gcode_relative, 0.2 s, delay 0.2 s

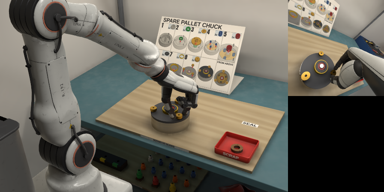R 521 -90 92, -1 -1 -100, 82 -57 0, 11, tips 21 43 176, 22 88 178, 9 62 105, -14 57 94, -30 55 84. Base. Camera -450 -595 776, 72 49 -49, 53 -85 -6

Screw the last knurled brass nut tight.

G91 G1 X-0.2 Y0.5 Z-0.3 A0.2 B0.0 C-0.7 S0.0
M100 (thumb) 0.4 3.8 -1.8
M100 (index) 1.1 -6.3 -1.8
M100 (middle) -0.1 0.1 -1.6
M100 (ring) 0.1 -0.1 -2.0
M100 (little) 0.0 0.6 -1.5
